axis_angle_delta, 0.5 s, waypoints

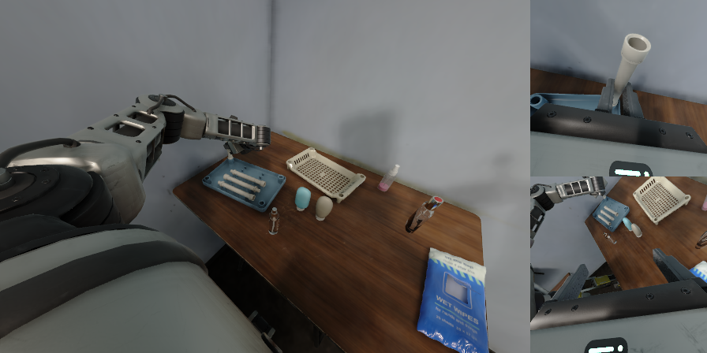R 391 -125 353, 10 77 -62, 86 -38 -34, 110. L 493 558 101, 2 86 -51, 100 -1 1, 16. Base. Head 39 43. Camera 105 52 507, 57 46 -69, 63 -78 0

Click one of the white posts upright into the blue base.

right position: 0.0 0.0 0.0
left position: 0.0 0.0 0.0; rotation: -0.82 -0.24 -0.51 0.8; gripper: 3.0
base: 0.0 0.0 0.0
